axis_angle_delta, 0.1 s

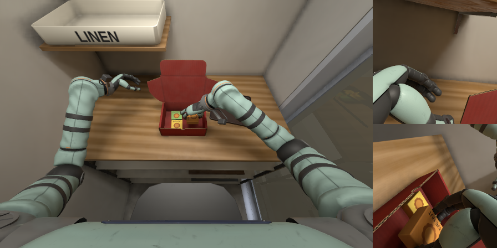R 454 -27 917, 27 0 -96, 0 100 0, 51, tips 13 8 105, 18 71 105, 4 71 105. L 570 218 1000, 21 -79 -57, -97 -25 0, 32, tips 13 -17 104, 18 -61 105, 3 -61 105. Base. Head 0 52. Camera 115 1 1389, 54 0 -84, 0 -100 0

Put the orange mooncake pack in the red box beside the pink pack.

right position: 0.0 0.0 -3.8; gripper: 3.6; thumb: 0.1 1.2 0.0; index: 0.0 -0.7 0.0; middle: 0.0 -0.4 -0.1
left position: 0.0 0.0 0.0; gripper: 3.2; thumb: 0.0 0.1 0.0; index: 0.0 0.0 0.0; middle: 0.0 0.0 0.0
base: 0.0 0.0 0.0
